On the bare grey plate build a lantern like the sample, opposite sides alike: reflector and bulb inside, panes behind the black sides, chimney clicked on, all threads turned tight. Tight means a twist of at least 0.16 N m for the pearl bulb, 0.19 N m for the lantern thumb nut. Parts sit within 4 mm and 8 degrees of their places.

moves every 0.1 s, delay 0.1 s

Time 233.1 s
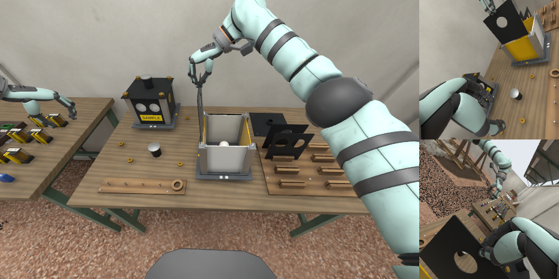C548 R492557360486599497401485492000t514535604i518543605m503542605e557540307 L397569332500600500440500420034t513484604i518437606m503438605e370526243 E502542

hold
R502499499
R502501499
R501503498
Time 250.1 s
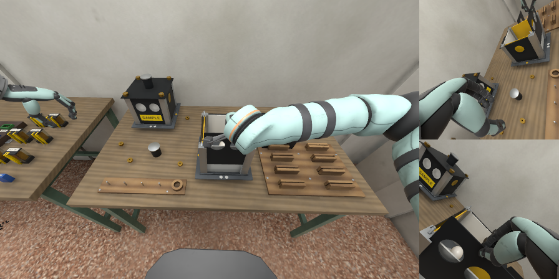C548 R515589335500597524504476597000t513535603i518542605m504543605e589543300 L397569332500600500440500420034t513484604i518437606m503438605e370526243 E502542

R501527498
R501517498500500500500
R501511498
R501507499
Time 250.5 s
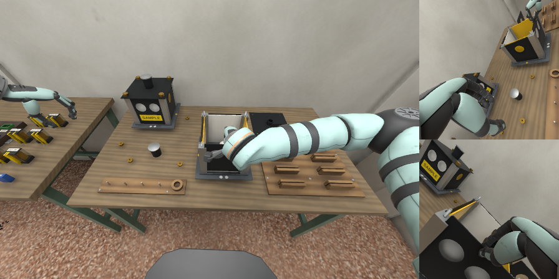C548 R515601335500597524503476597000t513535603i518542605m504543605e589553301 L397569332500600500440500420034t513484604i518437606m503438605e370526243 E502542

R501503499
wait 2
Rt505530482i497476486m500488493
Rt502511496i499491497m500496498
Rt500499500i500501500m500501500
R501497499t500499500i500501500
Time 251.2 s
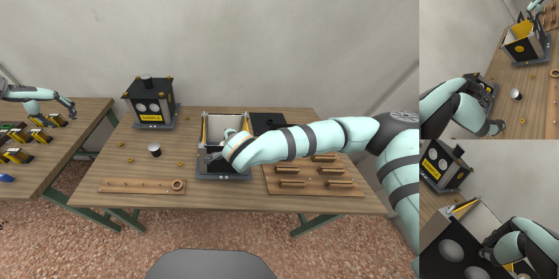C548 R515603335500597524503476597000t514534604i518543606m504544605e589554301 L397569332500600500440500420034t513484604i518437606m503438605e370526243 E502542

R501496499t500499499i500502499m500502499
R501493499t500499499i500502499m500502499
R502485499t500495500i500507500m500506500
R504477500t500496500i500506500m500504500
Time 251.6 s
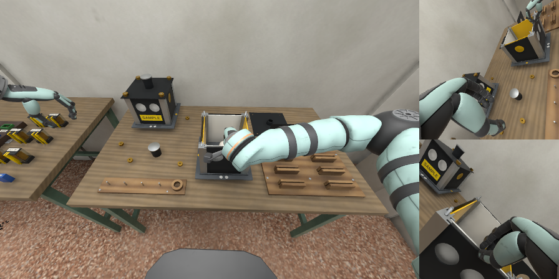C548 R515601335500597524503476597000t513532603i518545605m504546605e589554301 L397569332500600500440500420034t513484604i518437606m503438605e370526243 E502542

R513475505t500494501i500507500m499506501
R524479511499500500500
R535488518
R544497523499500500500m500502500
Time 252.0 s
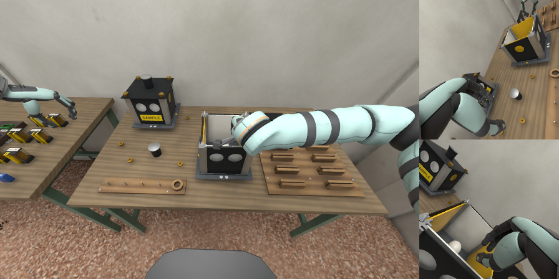C548 R522592339500597524503476597014t513526604i518553605m503552605e595548298 L397569333500600500440500420034t513484604i518437606m503438605e370526243 E502542

R547502524
R547502524499501500500t499499500
R547502524499501500500
R546502524499500499500
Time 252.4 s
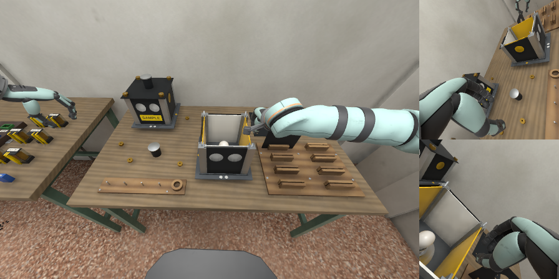C548 R540593348500598522504478597016t513525604i518553605m504554605e608548288 L397569333500600500440500420034t513484604i518437606m503438605e369526243 E502542

R546502524499500499500
R547502524
R547503524499500500500
R546503524e507497491
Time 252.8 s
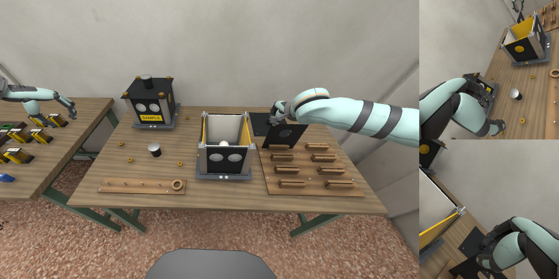C548 R560594359501598520504480598016t512525604i518553605m504554605e617548280 L397569333500600500440500420034t513484604i518437606m503438605e369526243 E502542

R546502524499501500500
R545504523
R539512519
R530521515500500499500
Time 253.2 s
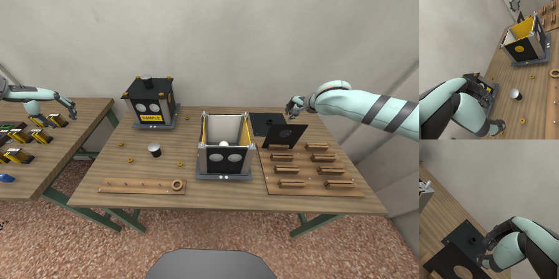C548 R582597371500598518504482598016t512525604i518553605m504554605e619548277 L397569333500600500440500420034t513484604i518437606m503438605e369526243 E502542

R517522508
R507519502500500500500
R502510500
R500502499
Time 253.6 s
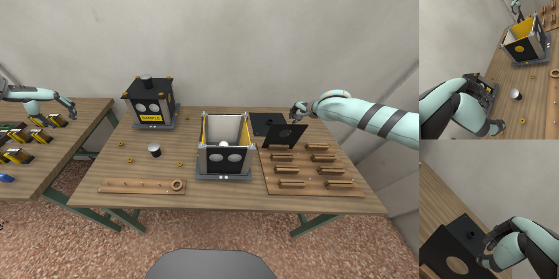C548 R589606375501599517504483598016t512525604i518553605m504554605e618552277 L397569333500600500440500420034t513484604i518437606m503438605e369526243 E502542

hold
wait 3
R499499499
hold
hold
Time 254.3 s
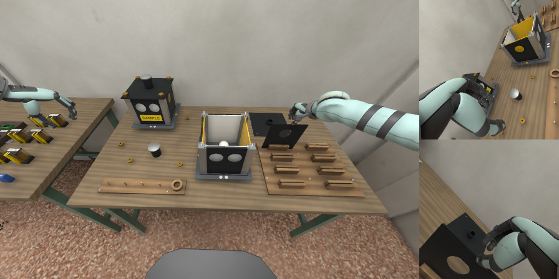C548 R589607375501598517504483598016t512525604i518553605m504554605e618553278 L397569333500600500440500420034t513484604i518437606m503438605e369526243 E502542

R500498499
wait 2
R500505498
R499511497
R500512497500499500500
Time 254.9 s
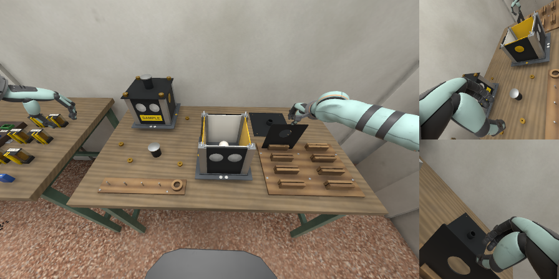C548 R588607375501598517504483598016t512525604i518553605m504554605e618553278 L397569333500600500440500420034t513484604i518437606m503438605e369526243 E502542

R500509498t500502500i499498500m500497500
R500505499t500505500i499496500m500495500
R501502499m500495500
Rt500504500i500496500m500495500
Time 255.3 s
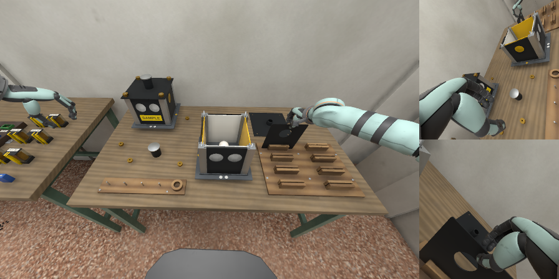C548 R588612374500599517503483598014t512525604i518553605m504552605e618556278 L397569333500600500440500420034t513484604i518437606m503438605e369526243 E502542

Rt500504500i500496500m500495500
Rt500504500i500496500m500495500
Rt500504500i500495500m500495500
Rt500504500i500495500
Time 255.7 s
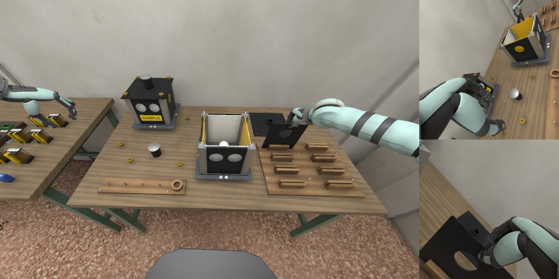C548 R588613374500599517503483598002t513531604i517547605m504546606e618556278 L397569333500600500440500420034t513484604i518437606m503438605e369526243 E502542

Rt501507497i500495498m500497498
Rt503524488i499486492m501492494
R500497499t506537475i498477485m501486491
R500487499t507539472i498475483m501485491
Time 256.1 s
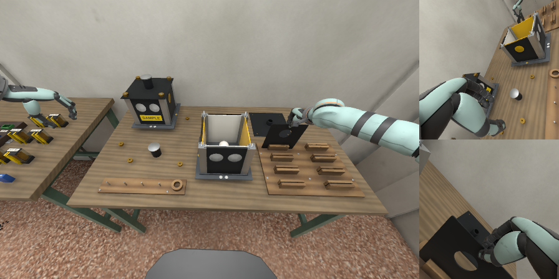C548 R588613374501599517503483598000t513533604i518544605m503544606e618556278 L397569333500600500440500420034t513484604i518437606m503438605e369526243 E502542

R500475498
R500463498m501484490
R500454499
R500450499e500476499
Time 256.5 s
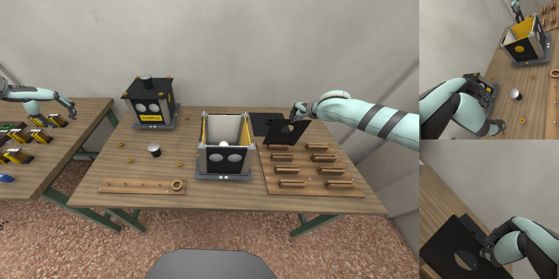C548 R588604374500598517503483598000t513536603i517543604m503544605e619552277 L397569332500600500440500420034t513484604i518437606m503438605e369526243 E502542

R500450499e499477499
R500451499e498481500
R500451499e497480500
R500453499e496483502
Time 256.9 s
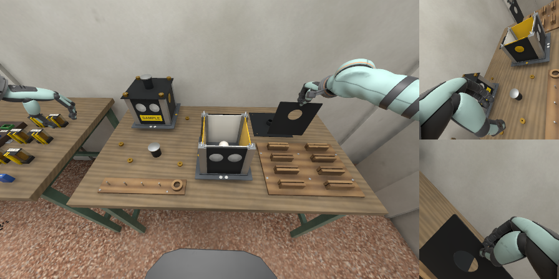C548 R588583374500598517503483598000t513536603i517543604m503543605e619542276 L397569333500600500440500420034t513484604i518437606m503438605e369526243 E502542

R500456499e496486502
R500467499e495490503
R500477499
R501489498
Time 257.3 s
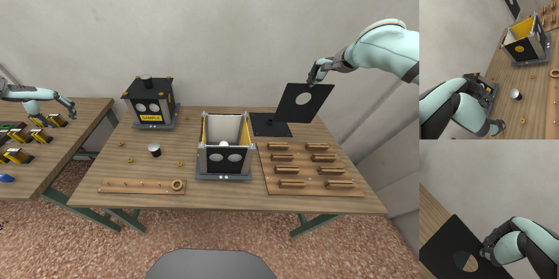C548 R588565374500599517503483598000t513536603i517543604m503543605e617535276 L397569333500600500440500420034t513484604i518437606m503438605e369526243 E502542

hold
hold
hold
hold
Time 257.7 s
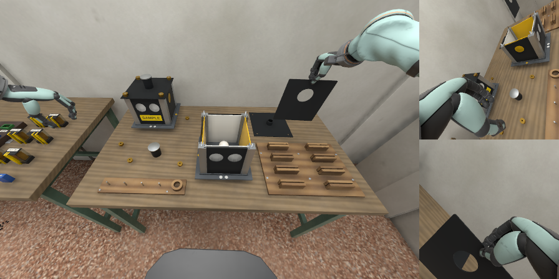C548 R588562374500599517503483598000t513536603i517543604m503543605e617534276 L397569332500600500440500420034t513484604i518437606m503438605e369526243 E502542

R500489499
R500480499
R500472499t506537474i498474483
R500468498
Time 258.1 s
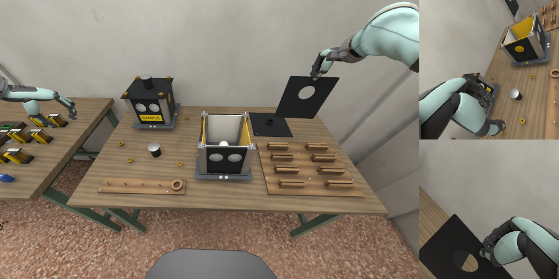C548 R588559374500599517503483598000t513536603i517543604m503543605e617533276 L397569332500600500440500420034t513484604i518437606m503438605e369526243 E502542

R500473498
R500481499
R501490499
hold
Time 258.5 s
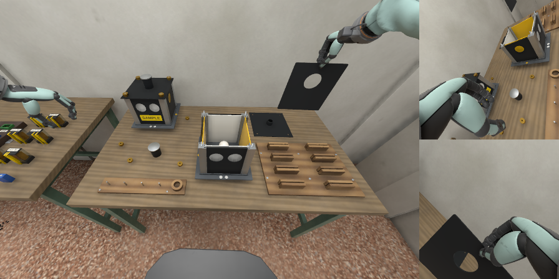C548 R588548374500599517503483598000t513536603i517543604m503543605e615529278 L397569332500600500440500420034t513484604i518437606m503438605e369526243 E502542

hold
R500498498
B500500501
B499497506
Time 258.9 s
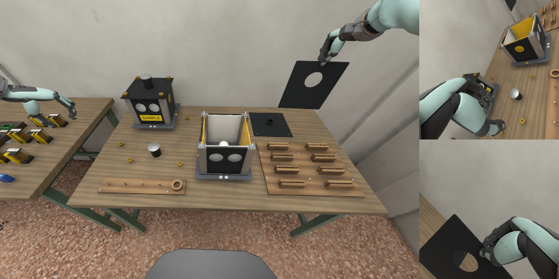C548 R588548374500599517503483598000t513536603i517543604m503543605e614529277 L397569332500600500440500420034t513484604i518437606m503438605e369526243 E502542

B496490515
B493482527
B491476538
B490469548
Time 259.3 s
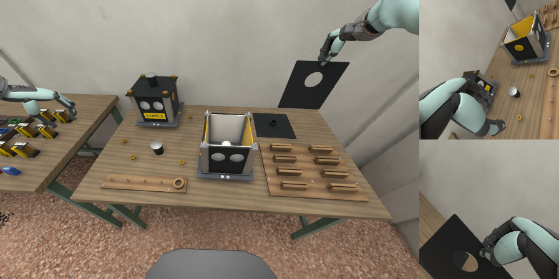C548 R589547374501599517503483598000t513536603i517543604m503543605e616529276 L397570332500600499440500420034t513484604i518437606m503438605e371526242 E502542

B488464556
B487459564
B486455569
B485452573
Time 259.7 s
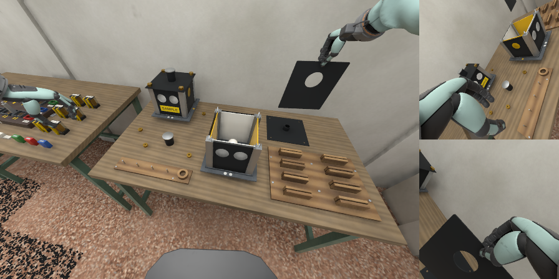C548 R589547374500599517503483598000t513536603i517543604m503543605e616529280 L397569332500600500440500420034t513484604i518437606m503438605e371526239 E502542

B484450577
B485450578
B485450577
B485452575
